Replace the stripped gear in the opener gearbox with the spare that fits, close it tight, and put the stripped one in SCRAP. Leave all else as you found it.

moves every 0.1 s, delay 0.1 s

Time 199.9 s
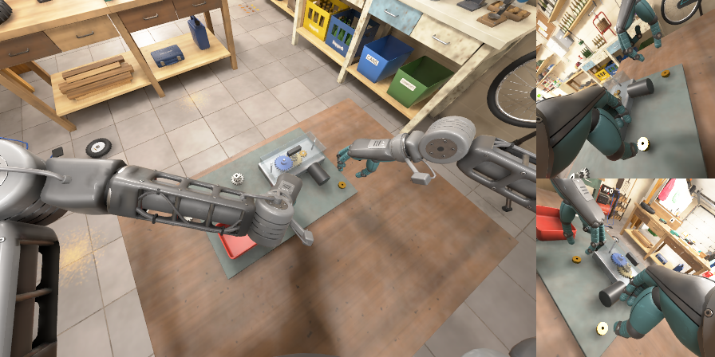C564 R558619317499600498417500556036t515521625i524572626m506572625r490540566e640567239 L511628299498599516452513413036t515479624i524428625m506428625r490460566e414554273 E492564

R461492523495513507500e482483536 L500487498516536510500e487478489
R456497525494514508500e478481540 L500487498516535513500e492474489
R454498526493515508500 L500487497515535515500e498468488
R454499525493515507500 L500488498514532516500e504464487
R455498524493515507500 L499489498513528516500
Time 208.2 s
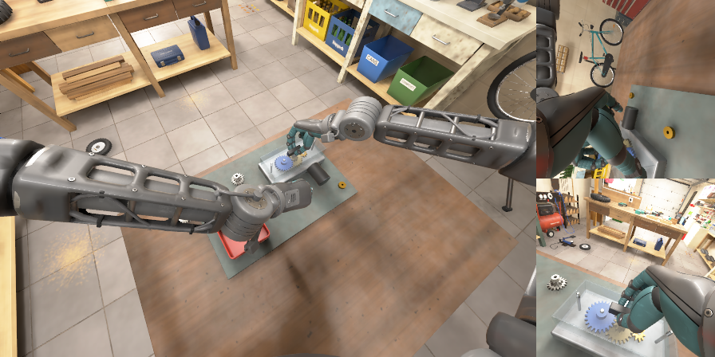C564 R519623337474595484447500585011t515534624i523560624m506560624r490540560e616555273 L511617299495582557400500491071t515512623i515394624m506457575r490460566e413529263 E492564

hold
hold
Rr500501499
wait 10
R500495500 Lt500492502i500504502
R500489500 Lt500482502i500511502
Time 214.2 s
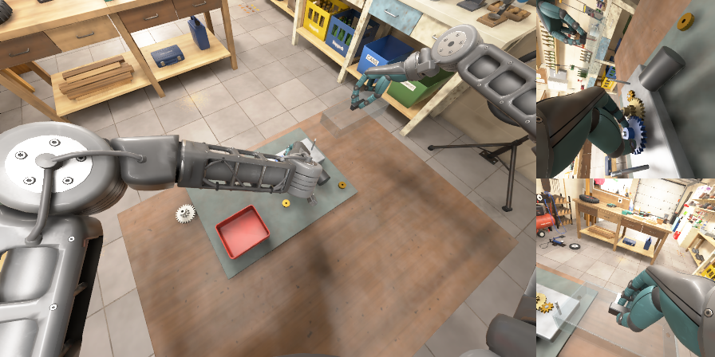C564 R570604369474595484447500585010t516535624i524560625m506559625r490543556e619559271 L511630331455582535438500421011t515472624i515436626m506457574r490460566e437550276 E492564

Lt501493498i501510497m500500497r500500497
Lt501491498i502511497m500500497
Lt501492498m500500497r500500497
Li502510497m500500497r500500497
Lm500500497
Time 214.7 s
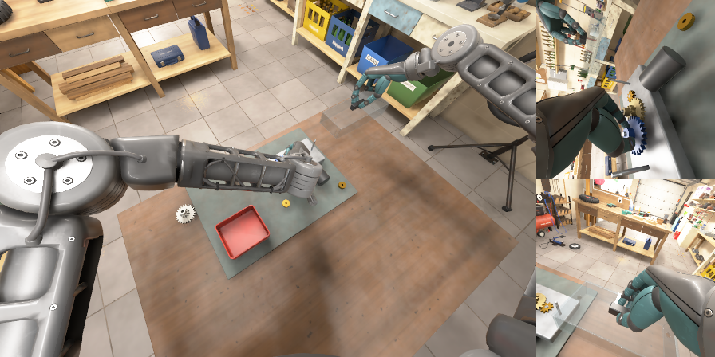C564 R570604369474595484447500585010t516535624i524560625m506559625r490543556e619559271 L511630331455582535438500421007t515469623i516438625m506457571r490460563e437550276 E492564

L500499500m500500497r500500497
L500494500m500500497
L500487500m500500497r500499497
L499482500e498488497
L499479500m500499497r500499498e497486496
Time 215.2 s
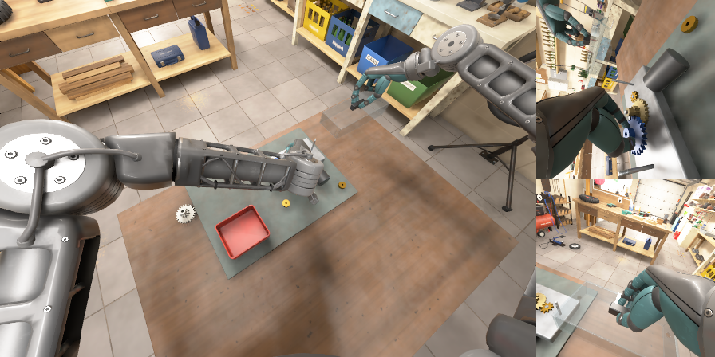C564 R570604369474595484447500585010t516535624i524560625m506559625r490543556e619559271 L511627331455582535438500421007t516469623i516438625m506457566r490459558e437549276 E492564

L500479499500501500500e496487496
L501480498500503500500e494488496
L506486490498510499500t500492498i501510497m500499499r500498499
L511493482497519498500
L517502472497529497500
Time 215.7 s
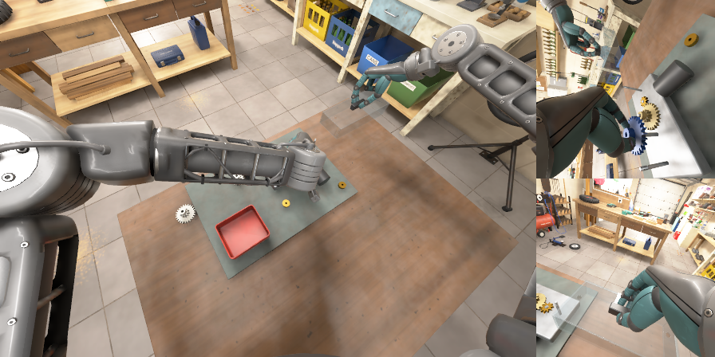C564 R570604369474595484447500585010t516535624i524560625m506559625r490543556e619559271 L512618329459583538431499428008t515470623i516439625m506455563r490457556e434543274 E492564

L520507466498536497500e476501497
L522511463500539499500e479501497
L521512466503537500500e487504499
L517518472503529500500e493511502
L511525481503520500500e498515504
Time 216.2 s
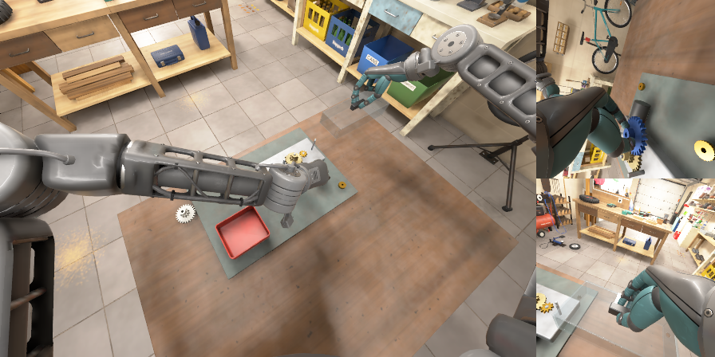C564 R570604369474595484447500585010t516535624i524560625m506559625r490543556e619559271 L524623312490583555402500482008t515470624i516439625m506455562r490457556e424544273 E492564

L505531491502511500500e501522506
L502532497
L501525500
Ri498495498m500494497 L500516500t501493498i501507498
L500507500t500498499i500502499
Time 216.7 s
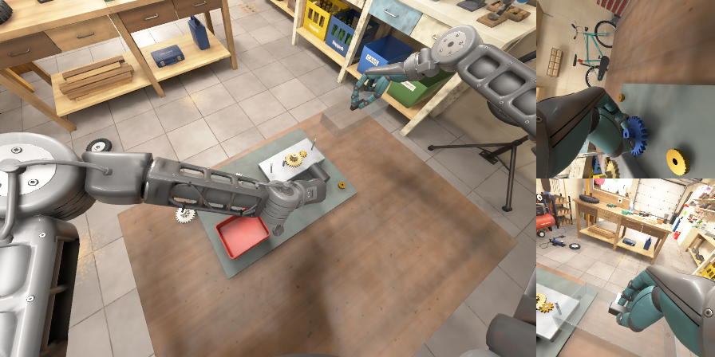C564 R570604369474595484447500585010t516535624i524560625m506559625r490543556e619559271 L527637309498582558400500496008t515470624i516439625m506455562r490457556e423554275 E492564

Lt500501500i500499500
L500500501t500503500i500497500
Lt500505500i500495500
Lt500507500i500492500m500501505r500502504
Lt500505501m500502507r500503506
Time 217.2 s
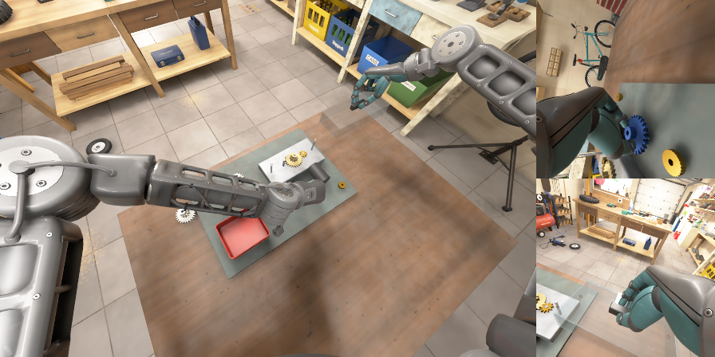C564 R570604369474595484447500585010t516535624i523560625m506559625r490543556e619559271 L526638309498582558400500496015t515474624i516434625m506455563r490457556e423556276 E492564

Li499496501m500502507r500502507
Lm500500506r500501506
Li499499500m500500505
Lm500500502r500500502
Lm500500502r500500501
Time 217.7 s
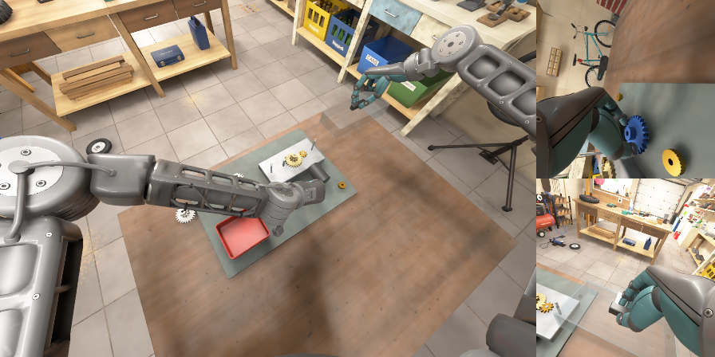C564 R570604369474595484447500585010t516535624i523560625m506559625r490543556e619559271 L526638309498582558400500496021t515478624i515428625m506457573r490460565e423556276 E492564

Lr500500501
L500499500
L500493499
L500484499
L500473499500499500500
L500466501499497500500
L499470512497488500500e506476495
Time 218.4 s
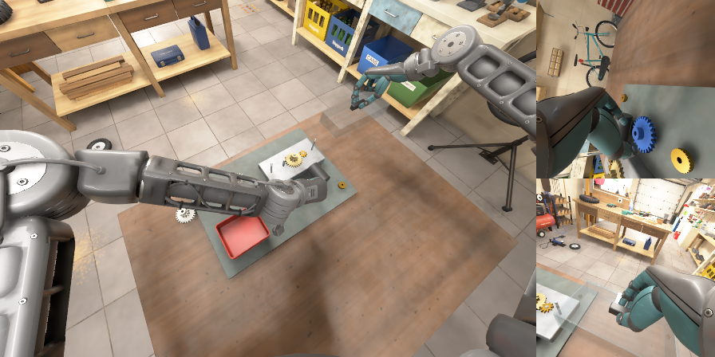C564 R570604369474595484447500585010t516535624i523560625m506559625r490543556e619559271 L526632309497582558400500495021t515478624i515428625m507457574r490460566e423552275 E492564

L497479525496478499500e513485498
Rt499510497i500496499m500495498 L496487536497469499500
L495492542498464500500
L495495545500462501500
L495496544502463502500e537518507
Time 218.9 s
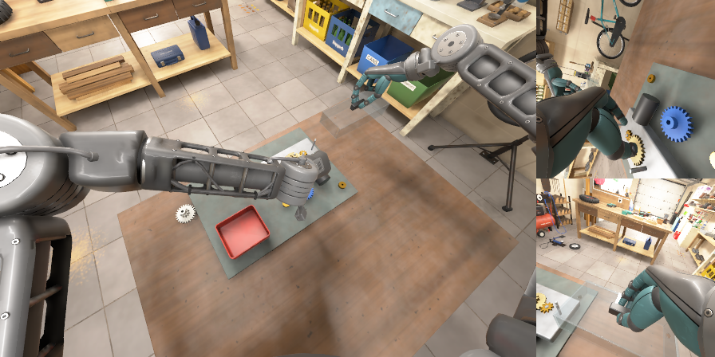C564 R570604369474595484447500585010t515535624i523560625m506559625r490543556e619559271 L524621322476585548411500455021t515478624i515428625m507457574r490460566e430545274 E492564

L496502534503471503500e530527507
L497508521503481503500e521529506
L498508510
hold
L500500501501500500500
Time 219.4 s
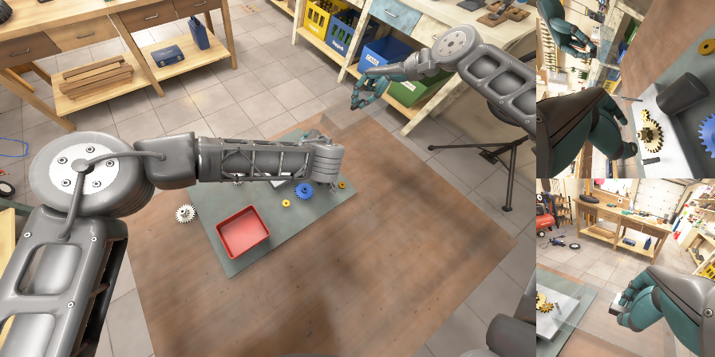C564 R570604369474595484447500585010t515535624i523560625m507560625r490543556e619559271 L521623336455582535438499421021t515478624i515428625m507457574r490460566e443556277 E492564

hold
hold
L499505501
L498510502e497514502
Rt501510497 L497514503e496523503
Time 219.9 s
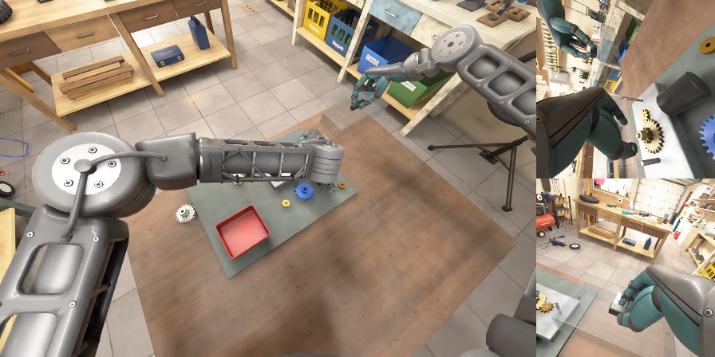C564 R570604369474595484447500585010t515535624i523560625m507560625r490543556e619559271 L521623336455582535438500421021t515478624i515428625m507457574r490460566e443557277 E492564

L497516503e494523502
L497514502e495519501
L499510501e498517501
L500505500
hold
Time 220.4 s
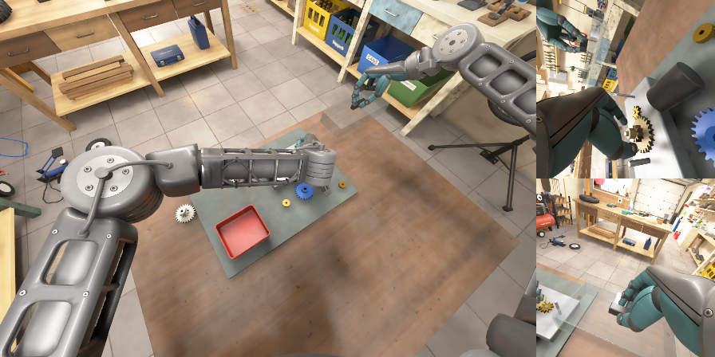C564 R570604369474595484447500585010t515535624i523560625m507560625r490543556e619558271 L519629337455582535438500421021t515478624i515428625m507457574r490460566e441566278 E492564

hold
Lt500494500i500506500
Lt500498500i500503500
Lt501493499i501506499m500500499r500500499
Lt500495500i500505500m500499500r500500501
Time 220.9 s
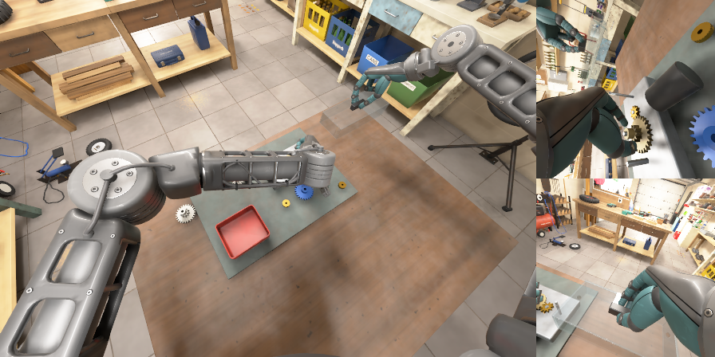C564 R570604369474595484447500585010t515535624i523560625m507560625r490543556e619559271 L519630337455582535438500421016t515475625i515431625m507457574r490460566e441568278 E492564

Lr500500501
Lt500497500i500503500
Lt500499500
Lt500495499i501506499m500500499r500500498
Lt500499500i500501500m499500500r500500499
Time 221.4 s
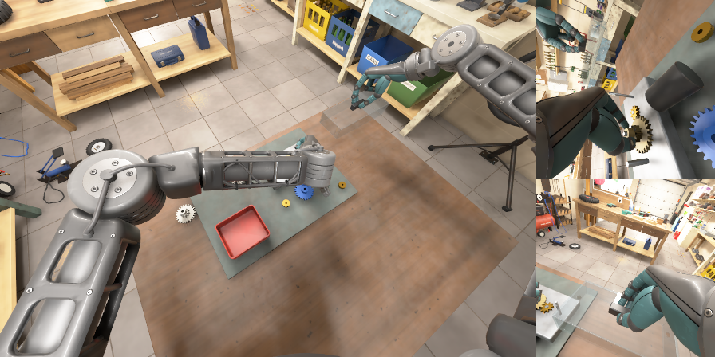C564 R570604369474595484447500585010t515535624i523560625m507560625r490543556e619559271 L520630337455582535438500421008t515469624i515437625m507456574r490460567e441568278 E492564

Lt500495499i500504499m500500499r500500499
Lt501491497i501508497m500500497r500500497
Lt501490497i502509497
Li502509497m500500497r500500497
Lm500500497r500500497
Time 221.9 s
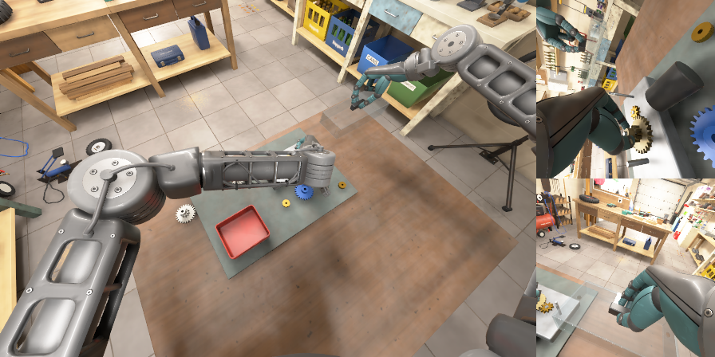C564 R570604369474595484447500585010t515535624i523560625m507560625r490543556e619559271 L519630337455582535438500421004t515467624i516439624m506456571r490460563e441568278 E492564

Lm500500497
Lm500500497r500500497
hold
L500499500m500500497r500499497
L500495500
L500489500m500500497e496502500
L500483500r500499499e496506501
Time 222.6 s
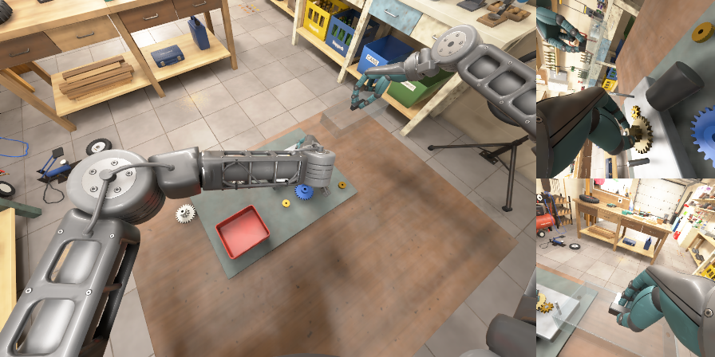C564 R570604369474595484447500585010t515535624i523560625m507560625r490543556e619559271 L519630337455582535438500421004t515467624i516439624m507456565r490459557e440567278 E492564

Re500500500 L500481500e495508500
L500479501e497507500
L499479500
L497476497
L493474492500502500500
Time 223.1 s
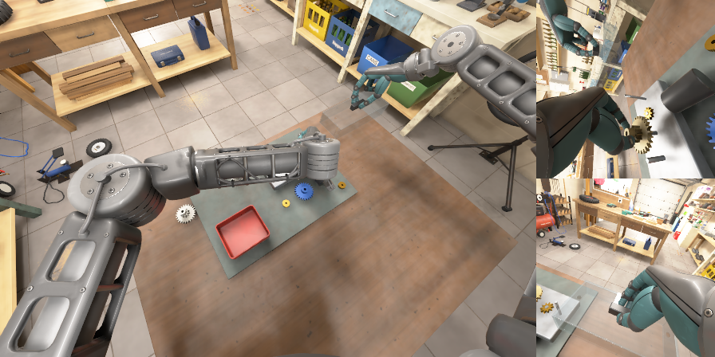C564 R570604369474595484447500585010t515535624i523560625m507560625r490543556e619559271 L519621337455582535438500421004t515467624i516440624m507456563r490458556e438570278 E492564

L482480478496511498500
L471490464492522496500
L463498454491531495500
L462504451492536495500e420506474
L462507450494538496500
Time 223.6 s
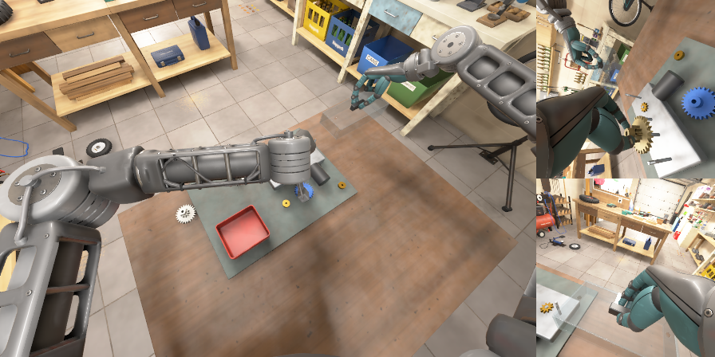C564 R570604369474595484447500585010t515535624i523560625m507560625r490543556e619559271 L509613324469587539419498441004t515467624i516440624m507456563r490458556e415568275 E492564

Rt502510497m499494497 L462507450496538496500
L463507451499537496500
L464507452502536496500
L466507454504535497500t502491497i500508498m500499499r500499499
L467507456505534498500
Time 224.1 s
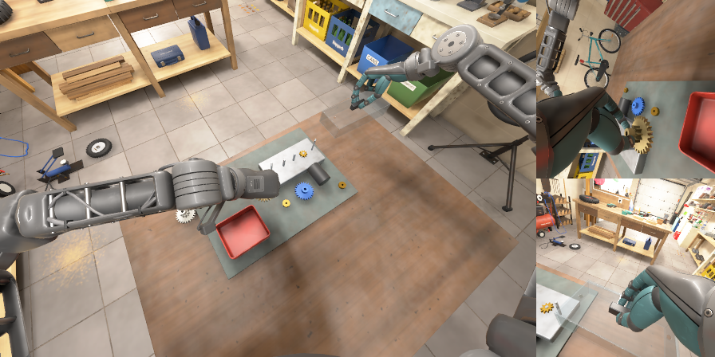C564 R570604369474595484447500585010t516535624i523560625m506559625r490543556e619559271 L492616298503589545400501504004t515467624i516440624m507456563r490458556e380571253 E492564

L468508458507532498500
L470511460509530498500
L478515470507522498500i502510497
L489517485504512499500
Rt500511497 L497513496
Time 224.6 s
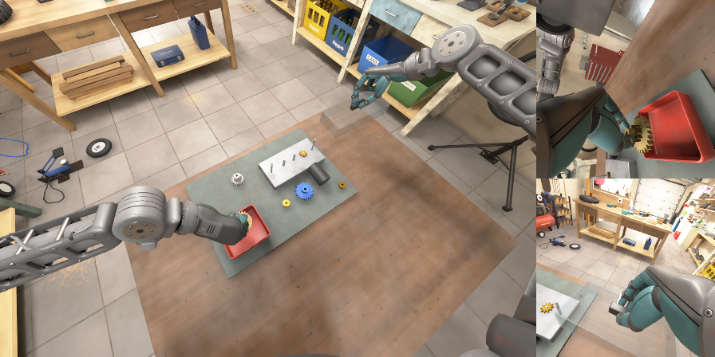C564 R570604369474595484447500585010t516535624i523560625m506559625r490543556e619559271 L477620278531582548416500554004t516466623i516439625m507455563r490457555e365576229 E492564

L499506500
hold
hold
L500502501
L501508501
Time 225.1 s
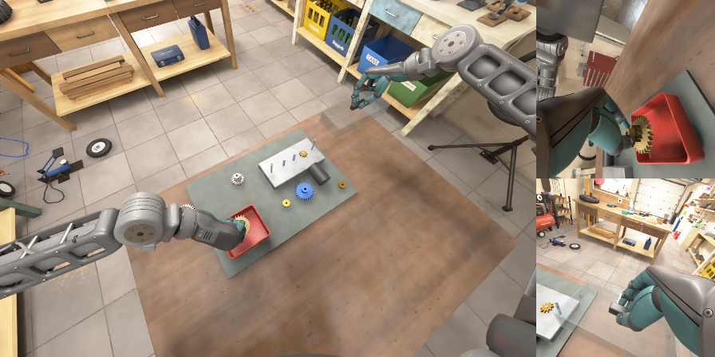C564 R570604369474595484447500585010t516535624i523560625m506559625r490543556e619559271 L476624277533582547418500557004t516466623i516439625m507455563r490457555e364577227 E492564

L500515500e502502502
L500523500
L500526500
L500522499
L500515500t500493499i501507498
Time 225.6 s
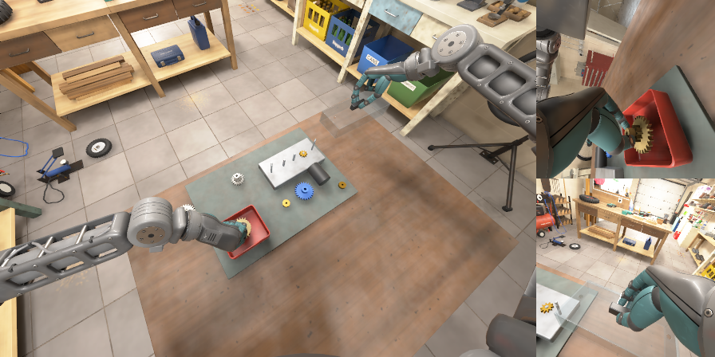C564 R570604369474595484447500585010t516535624i523560625m506559625r490543556e619559271 L476633277533582547418500557004t516466623i516439625m507455563r490457555e365579228 E492564

L500507500t500498499i500503499
L500502500t500501500i500499500
Lt500503500i500497500
Lt500504500i500495500
Rt499510497m500495498 Lt500509500i500491500m500501505r500502504
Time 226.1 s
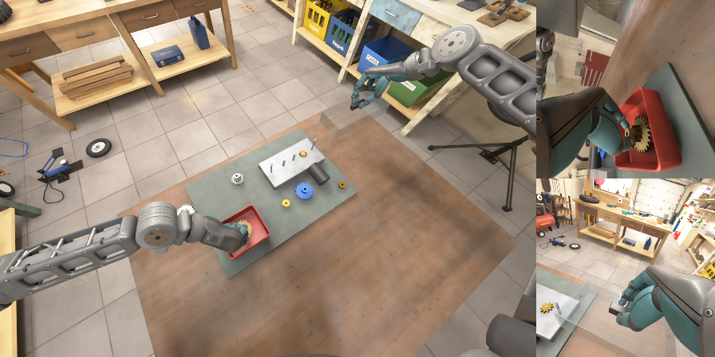C564 R570604369474595484447500585010t516535624i523560625m506559625r490543556e619559271 L476637277533582547418500557007t516468624i516437625m507455563r490457555e365581228 E492564

Lt499508500i499492500m500502507r500503506
Lm500502507r500502508
Lm500500506
Lt500501500m500500505r500500504
hold
